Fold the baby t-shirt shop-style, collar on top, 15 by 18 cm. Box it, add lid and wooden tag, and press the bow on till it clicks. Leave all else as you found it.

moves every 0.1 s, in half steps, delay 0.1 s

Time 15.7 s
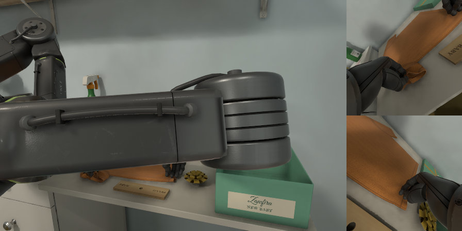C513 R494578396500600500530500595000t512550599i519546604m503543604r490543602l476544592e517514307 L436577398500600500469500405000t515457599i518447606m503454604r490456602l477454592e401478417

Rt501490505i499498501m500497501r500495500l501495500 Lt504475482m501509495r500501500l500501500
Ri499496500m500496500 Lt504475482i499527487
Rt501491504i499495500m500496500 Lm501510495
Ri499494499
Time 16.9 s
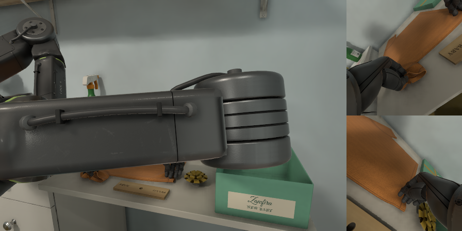C513 R494578396500600500530500595000t511556598i518541605m504533602r490538602l477539592e517514307 L436577398500600500469500405000t515457599i518447606m504454604r490457602l477455592e401478417

hold
hold
Rt508524480
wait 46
R498494499
R498490499502500499500t507519486i497481490m501496498r500501500l500501500
R498488499t504500498i498493496m500505501r499505500l499505500
R498490501502500499500t502486506i499499500m499507503r500504500l499506501
R496492501502500499500t502477506i500507500m499512503r500507500l500508500
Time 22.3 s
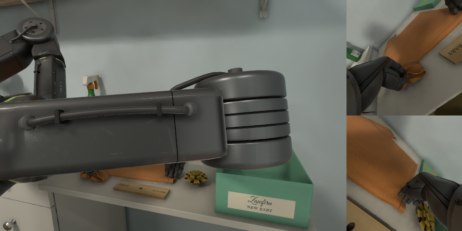C513 R494576396501600501530499595000t511555598i518541605m504533601r489540602l477542592e517513306 L436577398500600500469500405000t515457599i518447606m504454604r490457602l477455592e401478417

R496494499t501480507i500503500m499511504r500503500l500503500
R497496497502500499500t500476507i500509500m499512503r500508500l500506499
R497498497t500480508i501505500m498513505r500502500l500501499
R495498497502500499500t499474508i501511500m498514504r500506500l500505500
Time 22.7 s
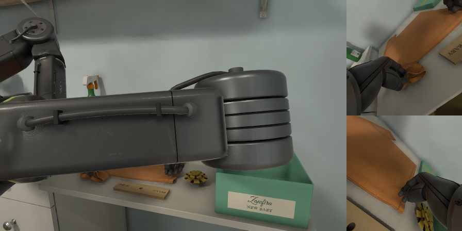C513 R494576396501600502530497595000t512552597i518541603m504534599r489547602l476548592e517513306 L436577398500600500469500405000t515457599i518447606m504454604r490457602l477455592e401478417

R495498497t499478509i502508501m498514505r500501500l500501500
R493498494502500499500t499473508i503513502m498517505r500506500l500506500
R494498492t498477508i503509503m498514506r500501500l500501500
R494498492502500501500t498472507i502515503m498516505r500506500l500506500
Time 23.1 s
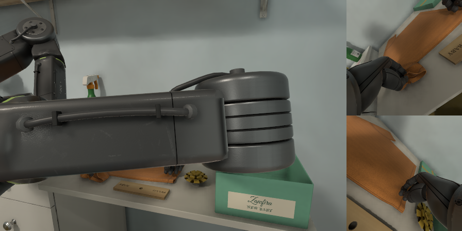C513 R494575396502600504530496595000t512550599i519542601m503539599r489550602l476551592e517514305 L436577398500600500469500405000t515457599i518447606m504454604r490457602l477455592e401478417

R494500492502500501500t497468507i502519504m498520505r500509500l500509500
Rt498470505i502518503m499515502r500509500l500510500
Ri500509501m499510501l501508500
R496498499t501494499i499503500m500505500r500503500
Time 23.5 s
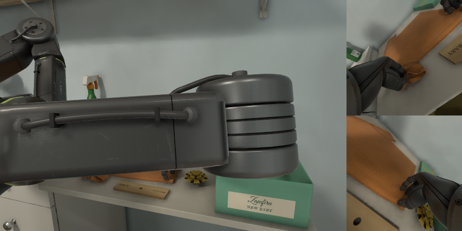C513 R493575395502600505530495595025t510521606i521560605m501558604r489559602l476560592e517514304 L436577398500600500469500405000t515457599i518447606m504454604r490457602l477455592e401478417

Rt501499499i498501500m501503500
Rt501500499i498500500m502501500
Rt501500500
Rt501500500
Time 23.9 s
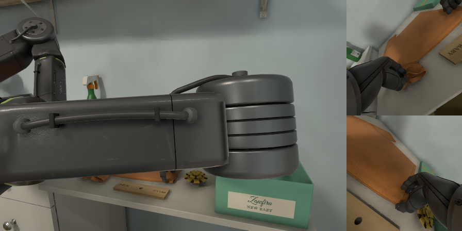C513 R493575395501600505530495595035t511516605i520563605m502563604r489562602l477564592e517514304 L436577398500600500469500405000t515457599i518447606m504454604r490457602l477455592e401478417

hold
R498500501t501501500i499499501
R499500504m500499501
R500502506t501501500
R500504508
R498506506
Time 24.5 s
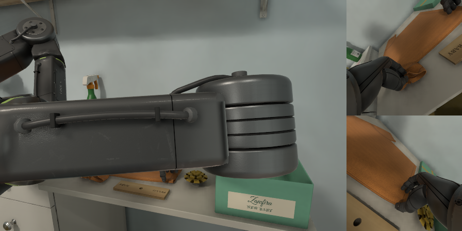C513 R493576395501600505530495595033t512516605i518562606m503562606r489562602l477564592e517514304 L436577398500600500469500405000t515457599i518447606m504454604r490457602l477455592e401478417

R499508504
R500508500
R498508499
R498506499
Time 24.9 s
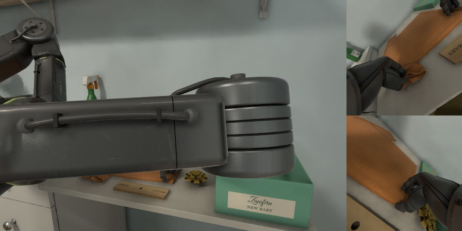C513 R493577396501600505530495595033t512516605i518562606m503562606r489562602l477564592e517515305 L436577398500600500469500405000t515457599i518447606m504454604r490457602l477455592e401478417

hold
hold
R499504502t501502500i499498500m500499500r500497500l500498500
Rt501504500i500496500m500496500
R499504504t501506499i500496499m500498499r500494500l500493500
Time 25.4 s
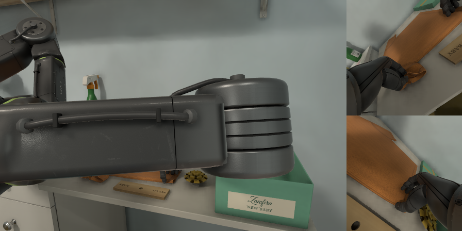C513 R493577396501600504530495595032t512516605i518561606m503562606r489561602l477563592e517515305 L436577398500600500469500405000t515456599i518447606m504454604r490457602l477455592e401478417

R501504504t501513498i500494499m500497499r500495500
R500504506502500499500t502517496i499492498m500496499r500495500l500494500
hold
R499502504t501509497i500494498m500496499r500497500l500497500
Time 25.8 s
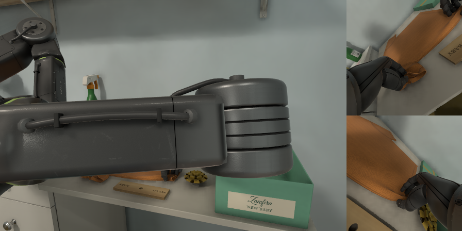C513 R494578397502600505530495595013t513530602i517554604m503557604r489555602l477557592e517516306 L436577398500600500469500405000t515457599i518447606m504454604r490457602l477455592e401478417

R499500504t500505499m500497500r500497500l500497500
R499500504i500497500m500497500r500497500l500497500
R498500506i500497500
R500500506t500503499i500496500m500497500r500498500l500498500
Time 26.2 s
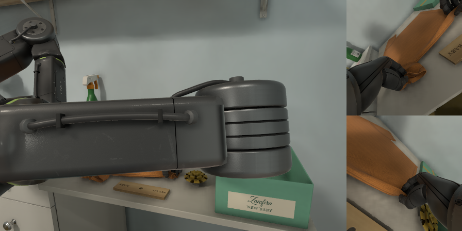C513 R494578398502600506530494595004t514536601i517551604m503553604r489551602l477553592e517516307 L436577398500600500469500405000t515456599i518447606m504454604r490457602l477455592e401478417

Rr500498500l500498500
R501500504t500504499i500496499m500498500r500498500l500497500
R499500504t500505499m500498500r500498500
R498500506i500496499r500498500
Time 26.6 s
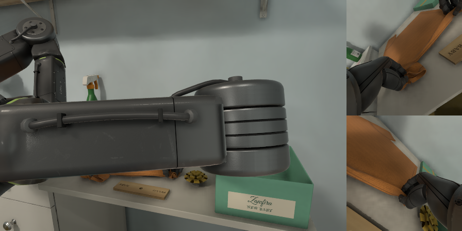C513 R494578398502600506530494595002t514535601i518549604m503551604r489549602l477551592e517516307 L436577398500600500469500405000t515456599i518447606m504454604r490457602l477455592e401478417

R498500506t500506498i500495499m500498500r500498500l500499500
R500500506l500499500
Rt500506498r500499500l500498500
Ri499494498m501498499r500499500
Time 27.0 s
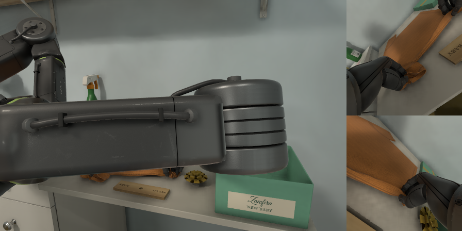C513 R494578399502600505530494595001t514535602i518549604m503550604r489547602l477549592e517516308 L436577398500600500469500405000t515456599i518447606m504454604r490457602l477455592e401478417

R499500502t500507497r500499500
Rr500499500
hold
Rm500498500
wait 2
R499498502498500501500 L499494502498500499500
R499496502493500502500 L499486504496500501500
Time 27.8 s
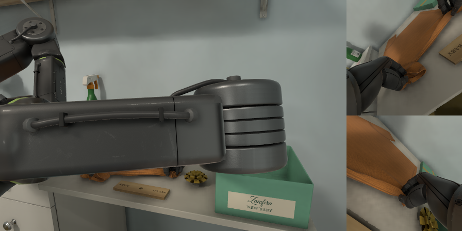C513 R494578400502600505530494595001t514535602i517549604m504549604r489546602l477548592e517516308 L436577398500600500469500405000t515456599i518447606m504454604r490457602l477455592e401478417

R499494502491500502500 L500480506493500502500
R497492503491500502500m500498499 L500476508493500502500
R499490504491500502500l500499500 L501472511491500502500
R499488504489500503500 L502472515491500502500
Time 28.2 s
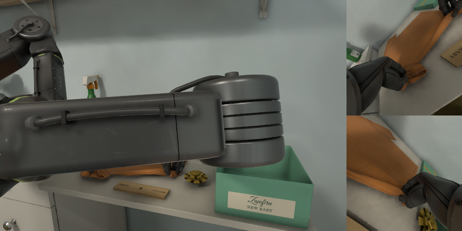C513 R495577400500600501530499595001t514535602i517549604m504549604r489546602l477547592e516514310 L436574399499600497469497405000t515456599i518447606m504454604r490457602l477455592e396475419

R500488506487500503500 L504470518491500504500
R498488506486500505500e496482522 L504470522491500504500
R500488508486500505500e496482524 L507470527489500503500
R500488508486500505500e496482524 L508470531489500503500
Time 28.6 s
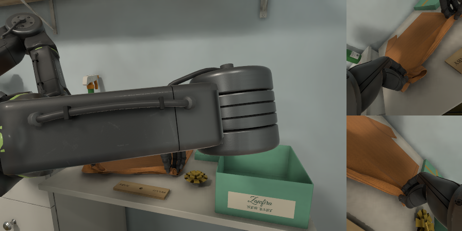C513 R495576401498600494530506595001t514535602i517549604m504549604r489546602l477547592e516512313 L437570402497600492469491405000t515457599i518447606m504454604r490457602l477455592e390473421

R502490509484500504500e495486526 L510472534489500503500
R502490509484500504500e492484531 L510474538489500503500
R501490511484500504500e492488531 L511478542489500503500
R501490513484500504500 L513480545487500503500
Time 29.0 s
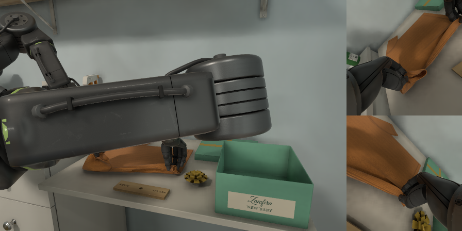C513 R495574402496599485530515594001t514535602i517549604m504549604r489546602l477547592e515509317 L439565407495599485469484406000t515457599i518447606m504454604r490457602l477455592e383472425

R503490513484500504500 L512482547487500503500
R503492513484500504500 L514486549487500503500
R503492513484500504500 L514492549488500505500
R503494513484500504500 L514496549488500505500e490518516
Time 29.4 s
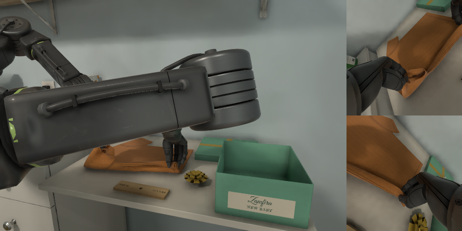C513 R496573404492597475529526592001t514535602i517549604m504549604r489546602l477547592e513507323 L441562416493597476470475408000t515457599i518447606m504454604r490457602l477455592e376475429

R503496513484500506500 L514502547489500503500
R503496511484500506500 L514504547489500503500
R503498511484502504500t500508497 L513508545489500503500
R501498511484500504500 L514512541489500503500e500540525
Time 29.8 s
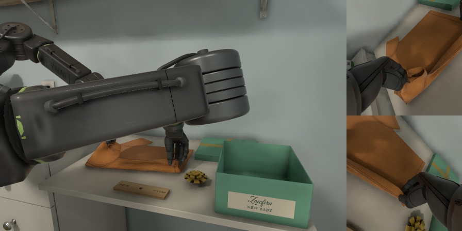C513 R497572406489593466528536589001t514535602i517549604m504549604r489546602l477547592e511507329 L444562424490595469471468410000t515457599i518447606m504454604r490457602l477455592e375479432

R502500509484500504500r500499500 L510516538489500503500e498550529
R500500508484500504500 L510518534489500503500
R500502506486500505500e485496531 L509520529489500503500
R500500506487500503500 L505520526489500503500
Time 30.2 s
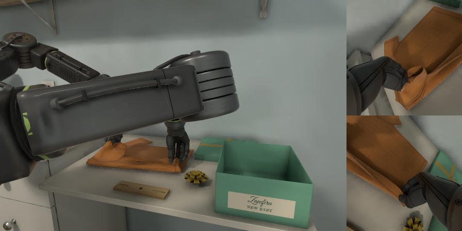C513 R497572408487590458527544586001t514535602i517549604m504549604r489545602l477547592e510507333 L446564430488592463471461412000t515457599i518447606m504454604r490457602l477455592e374485435

R501500504489500503500e484490529 L504520522489500501500
R501500504489500503500 L504520518491500502500
R499500504489500503500e484494527 L505520514491498502500
R499500504489500503500 L504518509493498502500
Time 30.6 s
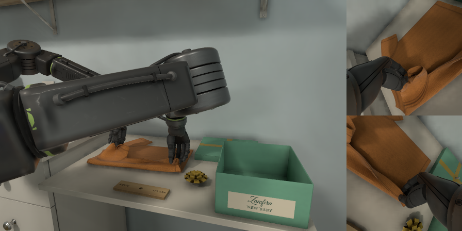C513 R497572409485586451526552582001t514535602i517549604m504549604r489545602l477547592e507506338 L447568434486589457472455415000t515457599i518447606m504454604r490457602l477455592e375491438

R499502502491500504500e485492525 L502518507493500502500
R500502500493500502500 L501516504
R500500500496500501500 L499510502496500501500
hold
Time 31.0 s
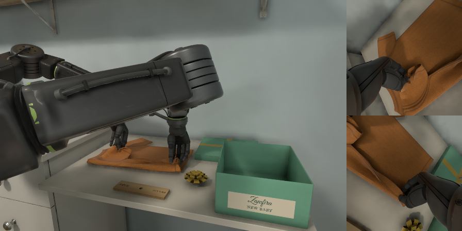C513 R497573409483583447525556579001t514535602i517549604m504549604r489545602l477547592e505505341 L448571436485587453473451417000t515457599i518447606m504454604r490457602l477455592e376493438

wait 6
L499498498
hold
hold
R498498499 L500498500
R499500502
R501500504t500504499i500496499m500499500r500502500l500502500 L500500500
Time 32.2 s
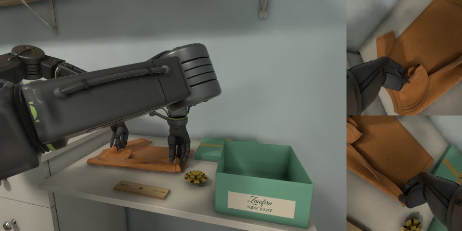C513 R497573409483582446525557578001t514535602i517549604m504549604r489545602l477547592e505504342 L448572436485587452473450418000t515457599i518447606m504454604r490457602l477455592e377494438

R500500506t499496501i500501500m500502500r500506500l500506500 L499500502
R500500506t499490502i501505501m500505501r500508500l500507500 L499502502
R501498504t498491502r500507500l500506500 L501500504
R501498504t499489502i501507501m500506501r500507500l500507500 L501500504
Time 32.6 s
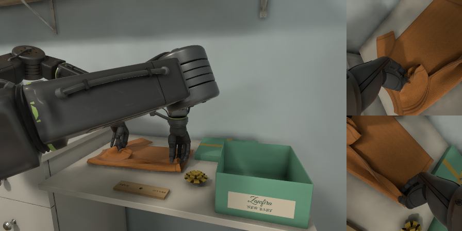C513 R498573411483582446525557578009t513530604i517551605m504552605r489551602l477552592e504505343 L448572436485587452473450418000t515457599i518447606m504454604r490457602l477455592e377494438

R501498504t500495500i500503500m500503500r500504500l500504500 L501500504
R501498504t500494500i500505500m500505500r500506500l500506500 L499502502
R501496504t500499500i500501500m500501500r500502500l500502500 L499502502
R501496504t500495500i500505500m500505500r500505500l500506500 L499502502
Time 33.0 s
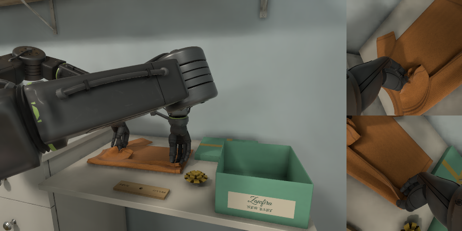C513 R498573412483582446525557578023t513521604i518557605m504557605r489558602l477559592e504505344 L448572437485587452473450418000t515457599i518447606m504454604r490457602l477455592e377494439

R501494504t500498500i500502500m500502500r500502500l500502500 L501500502
R501494504t500494500i500506500m500506500r500506500l500506500e491492510 L499500502
Rr500504500e491490512 L499500502
R499496502
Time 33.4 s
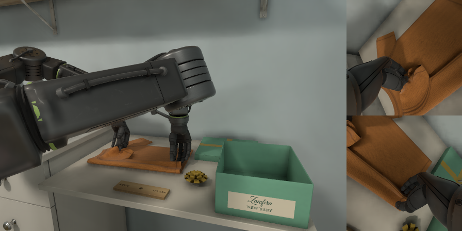C513 R499572413483582446525557578031t512517604i518561605m504561605r489562602l476564592e503505345 L449573438485587452473450418000t515457599i518447606m504454604r490457602l477455592e377495439

hold
hold
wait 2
Lt502482490i499523491m499507497r500499500l500499500
R498498499 L500498500t499500500i500512496m499501499r500495500l500495500
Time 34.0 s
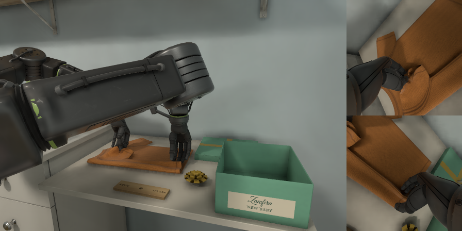C513 R499572413483582446525557578036t512515605i518564605m504564605r489564602l476566592e502504345 L449573438485587452473450418000t515457599i518447606m504454604r490457602l477455592e377495439

R499498502 Lt498513505i500504499m499496501r500493500l500494500
R499496502 L499498502t498516505i500503499m500495501l500494500
R501496504 L499498502t498519505i500500499m500493501r500494500l500494500
R501496504 L499496504t499510502i500499500m500496501r500497500l500497500
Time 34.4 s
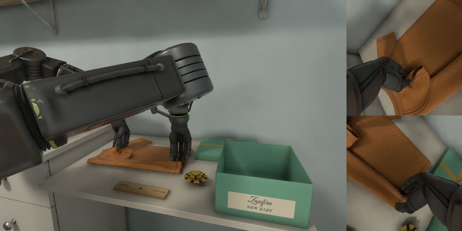C513 R499571414483582446525557578036t512515605i518564605m504564605r489564602l476566592e502504346 L449573439485587452473450418009t513471604i518450605m503449605r490450602l477448592e377495439

R500496506 L501496504t500506500i500496500m500496500r500495500l500495500
R502496507 L501496504t500500499i500498500m500499500r500498500l500498500
R502496509 L501496504t500503499i500494500m500496499r500495500l500495500
R504494509 L502496507t500501500i500497500m500498500r500498500l500498500
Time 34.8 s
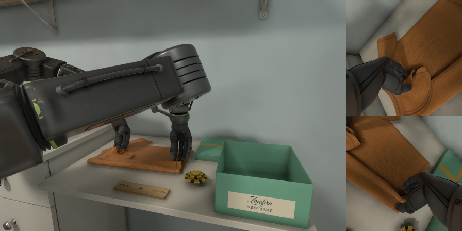C513 R499571415483582446525557578036t512515605i518564605m504564605r489564602l476566592e501504347 L449572440485587452473450418018t513476604i518446605m503446605r490445602l477444592e377495439

R503494511502500499500 L502494509t500505500i500494500m500494500r500495500l500494500
R503492513507500498500 L503494511t500503500i500497500m500497500r500497500l500497500
R504490518511500497500 L503492513t500506500i500495500m500494500r500494500l500494500
R505488520516500496500i500499500 L505490514t500502500i500498500m500498500r500498500l500498500
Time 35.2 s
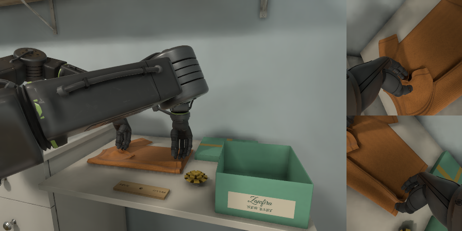C513 R500570417484583447525555579036t512515605i518564605m504564605r489564602l476566592e500505348 L450572441485587452473450418026t512480604i518441605m503441605r490441602l477439592e378496439

R508486525518500495500 L506490516502500499500t500504500i500496500m500496500r500496500l500495500
R507486527518500495500 L505488518506500500500t500503500r500497500l500497500
R509484529519500493500t500501500 L507486521511500499500
R508484531519500493500m500499500r500499500l500499500 L508484525514500495500e508488494
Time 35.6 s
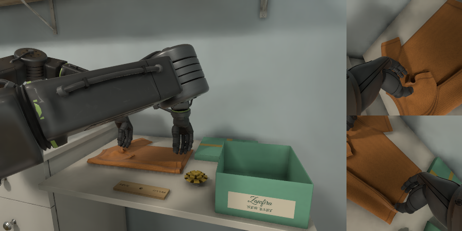C513 R502568423487589457527545585035t512515605i518563605m504564605r489564602l476566592e501504348 L451570445485588455473452416035t512484604i518437605m503437605r490436602l477435592e378495438

R510484532520500495500 L509482527514500493500
R510488532520500495500 L509480529516500494500
R509492529518500495500 L510480532516500496500
R509494527519500493500 L511480534516500496500
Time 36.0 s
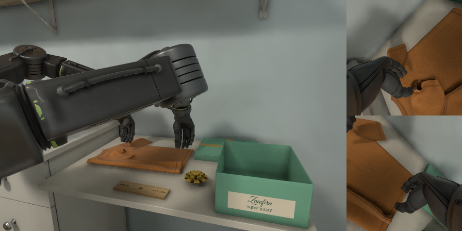C513 R503566428489593466528536589034t513516605i518563605m504563605r489563602l476565592e500504348 L453567450488592462472460413036t512485604i518437605m503437605r490436602l477434592e379493438

R507496527519500493500e497500503 L511482536516500494500
R507500527520500495500e497498503 L511486536516500494500
R506502524518500495500e498506506 L511490536516500494500
R506504524518500495500t500501500i500499500r500499500e499510502 L511494534516500494500
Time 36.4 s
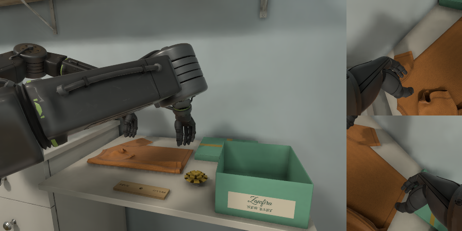C513 R505566434493597476529525592034t513516605i518563605m504563605r489563602l476565592e500504348 L455565456491595470471469410036t512485604i518437605m503437605r490436602l477434592e379492437

R506506522518500495500e501514502 L511498534518500495500
R507508521518500495500e499512502 L511500534518500495500e510514503
R507510521516500494500 L511502534518500495500e507524506
R505510518516500496500m500499500l500499500 L511506534516500494500r500501500e506532510
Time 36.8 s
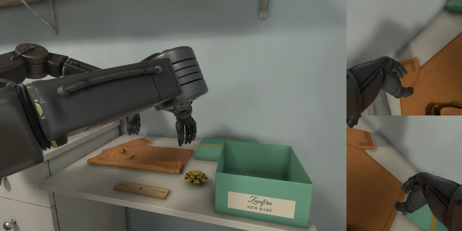C513 R507568439496599487530514594033t513516605i518562605m504563605r489562602l476565592e500505348 L457565464494598481470480407036t512485604i518437605m503437605r490436602l477434592e381494437

R505510518514500495500 L511510534516500494500
R504510516514500495500 L511514536516500494500
R505510514512500495500 L511516534518500495500
R503510513511500497500 L511516534518500495500t500499500l500501500
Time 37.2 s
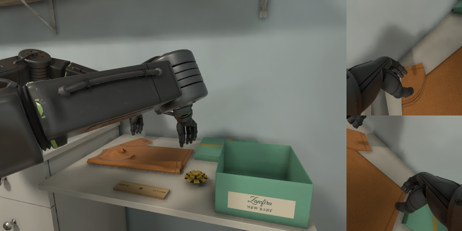C513 R508569442498600494530506595032t513517605i518562605m504562605r489562602l476564592e500506349 L459567470497599489469488406036t512485604i518437605m503437605r490437602l477434592e381497438

R503510511511500497500 L511520536518500495500i500501500e514528502
R502508509509500498500 L511522534516500494500e511538505
R501506504 L506516522512500495500e505532505
R499502502 L503508511
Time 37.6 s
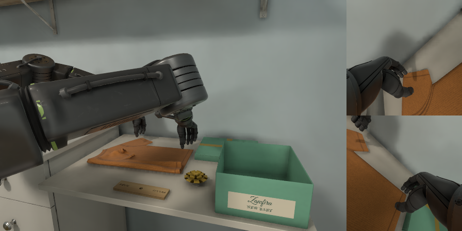C513 R509572444500600500530500595032t513517605i518562605m504562605r489562602l476564592e500508349 L462571477500600499469499405035t512484604i518438605m503437605r490437602l477435592e383502439

hold
hold
hold
R499500498 L496502499
R499504498 L496504501
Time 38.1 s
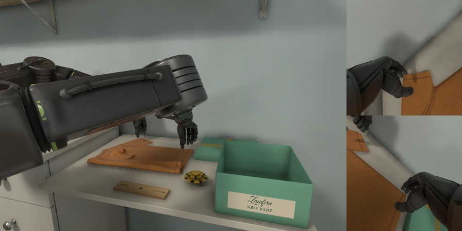C513 R509572445500600500530500595032t513517605i518562605m504562605r489562602l476564592e500508349 L462571477500600500469500405035t512484604i518438605m503437605r490437602l477435592e383503439

R497508497 L494508500
R497510497 L494510500502498501500
R496512499 L494512500
R496514499 L494514500
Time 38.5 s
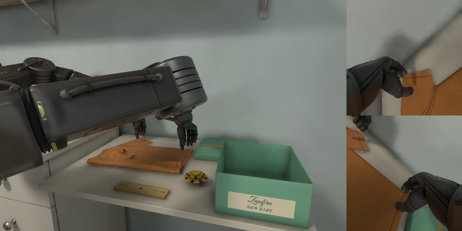C513 R508573445500600500530500595032t513517605i518562605m504562605r489562602l476564592e500509349 L461572478500600501469501405035t512484604i518438605m503437605r490437602l477435592e383503439

R497514497 L496516501
R499514498 L496516499502500499500
R499512498 L498514499
R499512498 L499512498
